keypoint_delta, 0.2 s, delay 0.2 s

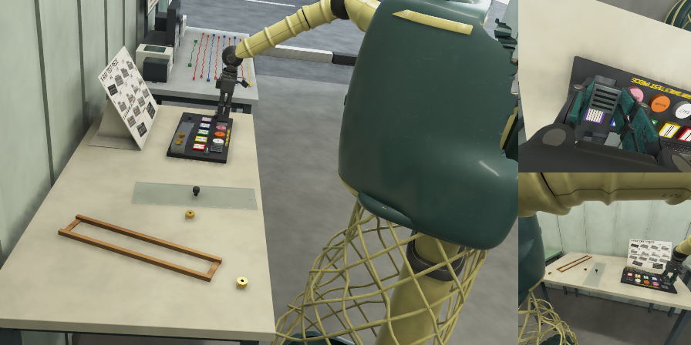R -49 759 1880, -6 100 -6, 0 -6 -100, 43. Base. Camera 835, 6 48 87, 99 -13 0

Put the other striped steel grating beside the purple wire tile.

R501512501500500490499501513 B500500500
